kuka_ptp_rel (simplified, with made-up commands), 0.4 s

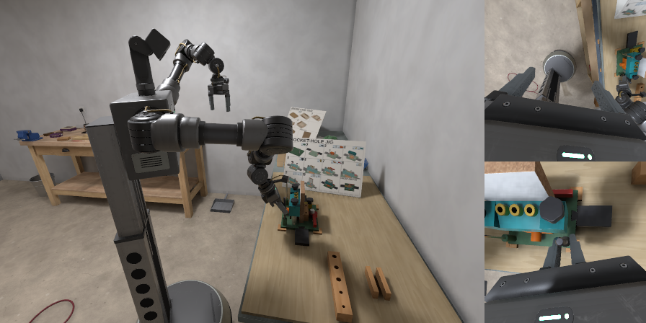R joints 88 16 -125 108 -64 -44 13, 539 -179 106, 52 -10 -85, -19 -98 0, 18. L joints 149 41 -111 133 -74 44 -145, 359 261 488, 1 0 -100, 57 -82 0, 110. Torso joints 885. Base. Camera 189 -998 691, 20 91 -37, 97 -23 -5

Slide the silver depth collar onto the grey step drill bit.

R: PTP_REL {A1 -2.87, A2 -0.11, A3 -0.66, A4 -3.24, A5 3.44, A6 -1.44, A7 -3.67}
R: GRIP(0.0)
L: PTP_REL {A1 0.03, A2 -0.01, A3 0.04, A4 0.06, A5 0.03, A6 0.03, A7 0.09}
